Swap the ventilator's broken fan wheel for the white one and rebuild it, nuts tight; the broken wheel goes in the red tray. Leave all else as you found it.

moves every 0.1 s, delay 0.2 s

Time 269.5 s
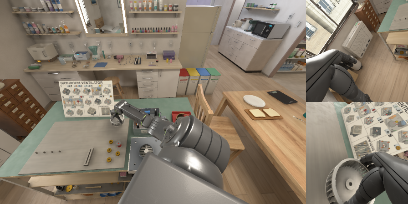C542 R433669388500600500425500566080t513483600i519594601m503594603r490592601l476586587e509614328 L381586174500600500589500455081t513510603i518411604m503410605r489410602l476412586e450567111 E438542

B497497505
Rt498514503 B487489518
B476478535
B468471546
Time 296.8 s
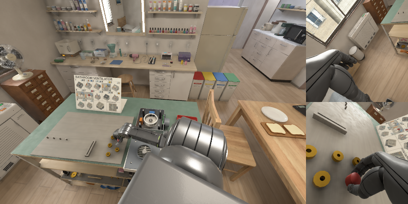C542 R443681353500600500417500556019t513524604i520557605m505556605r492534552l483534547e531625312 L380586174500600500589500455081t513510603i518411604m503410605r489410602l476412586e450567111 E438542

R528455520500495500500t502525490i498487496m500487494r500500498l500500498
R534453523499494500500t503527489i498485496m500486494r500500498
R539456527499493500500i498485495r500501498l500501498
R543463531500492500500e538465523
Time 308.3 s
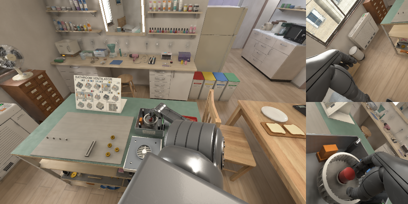C542 R499671392500600500461500592028t512518604i520560606m505559605r492534556l482533550e556614315 L380586174500600500589500455081t513510603i518411604m503410605r489410602l476412586e449567111 E438542

R481500494
R480499491
R485499489t505504500
R491499488t505506500
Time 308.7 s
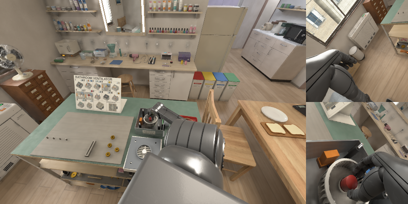C542 R495672393501600500461500592032t509515604i520560606m505560605r492534556l482533550e553615316 L380586174500600500589500455081t513510603i518411604m503410605r489410602l476412586e449567111 E438542

R499500486
R505500486t500501500
R513500492
R520500500t499499500
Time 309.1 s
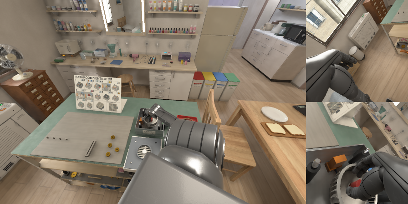C542 R491671389501600500461500592028t514519604i520560606m505560605r492534556l482533550e553617313 L380586174500600500589500455081t513510603i518411604m503410605r489410602l476412586e450567111 E438542

R525500507
R526500510m499495499
R519500511m499493499
R510500513i499495499m500494499
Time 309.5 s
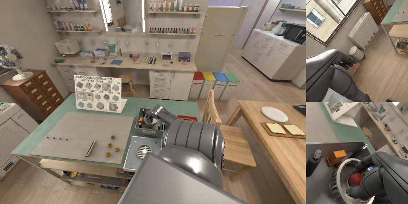C542 R496671388500600500461500592032t513519604i520561606m506566606r492534556l482533550e556616313 L380586174500600500589500455081t513510603i518411604m503410605r489410602l476412586e450567111 E438542

R500499513i499494499m500499500
R493499511m500501500
R487500505
R483500499i500501500
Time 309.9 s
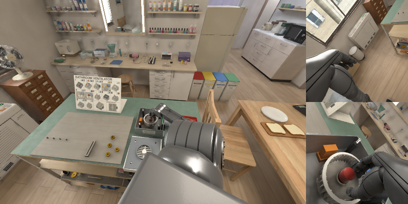C542 R499671393500600500461500592028t513518604i520560605m505559605r492534556l482533550e555614316 L380586174500600500589500455081t513510603i518411604m503410605r489410602l476412586e449567111 E438542

R481500494
R480499491
R485499489500500501500t505504500
R491499488t506506500
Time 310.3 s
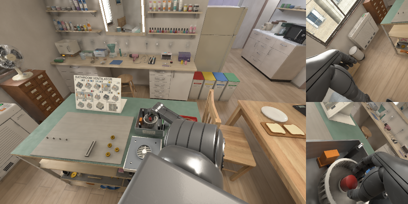C542 R495672393501600500461500592032t508515604i520560605m505560605r492534556l482533550e553615316 L380586174500600500589500455081t513510603i518411604m503410605r489410602l476412586e449567111 E438542

R499500486t503504500
R505500486t500501500
R513500492t499499500
R520500500
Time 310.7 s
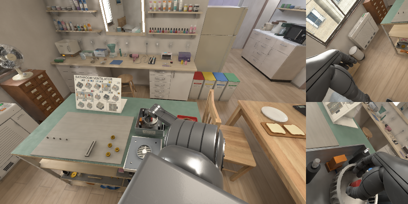C542 R491671389500600500461500592028t514519605i520561605m505560605r492534556l482533550e553617313 L380586174500600500589500455081t513510603i518411604m503410605r489410602l476412586e450567111 E438542

R525500507t499499500
R526500510m499495499
R519500511m499492499
R509500511i499495500
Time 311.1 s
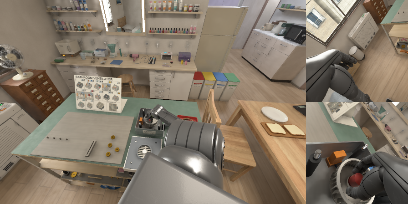C542 R496671388500600500461500592033t513518605i520562605m506566606r492534556l482533550e556616313 L380586174500600500589500455081t513510603i518411604m503410605r489410602l476412586e450567111 E438542

R495499506i499493500m500499500
R485499500m500501500
R485500497i500499500m500502500
hold
